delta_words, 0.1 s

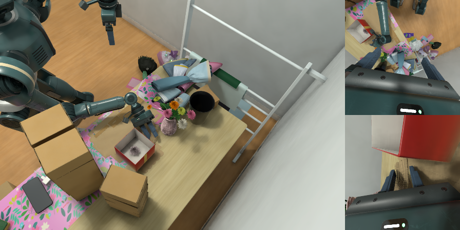R -10 1156 565, 53 52 -67, -67 74 5, 37. L -182 733 812, 0 100 0, -9 0 100, 110. Camera 1197, 7 86 51, 100 -8 0

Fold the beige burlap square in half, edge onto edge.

R left 8 up 5 away 5 open 9 L right 0
